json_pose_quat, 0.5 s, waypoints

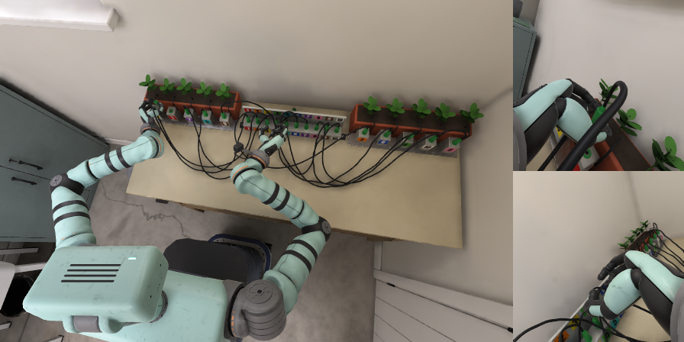R 583 -175 201, 90 27 -34, 31 -95 8, 11, tips 14 23 90, 14 56 91, 5 36 62. L 655 266 139, 93 -27 -26, -27 -96 2, 3, tips 14 -27 91, 15 -48 92, 5 -38 52. Base. Camera 229 -266 940, 25 15 -96, 17 -98 -10
{"right": {"position": [0.583, -0.175, 0.201], "rotation": [0.060, -0.803, -0.153, -0.572], "gripper": 0.011, "thumb": [0.014, 0.023, 0.090], "index": [0.014, 0.056, 0.091], "middle": [0.005, 0.036, 0.062]}, "left": {"position": [0.655, 0.266, 0.139], "rotation": [0.093, 0.788, -0.103, 0.600], "gripper": 0.003, "thumb": [0.014, -0.027, 0.091], "index": [0.015, -0.048, 0.092], "middle": [0.005, -0.038, 0.052]}, "base": [0.000, 0.000, 0.000]}

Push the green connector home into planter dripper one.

{"right": {"gripper": 0.010, "thumb": [0.014, 0.024, 0.090], "index": [0.013, 0.056, 0.092]}, "left": {"position": [0.660, 0.259, 0.123], "rotation": [0.088, 0.811, -0.091, 0.571], "gripper": 0.000, "thumb": [0.015, -0.034, 0.087], "index": [0.016, -0.041, 0.088]}, "base": [0.001, 0.001, 0.000]}
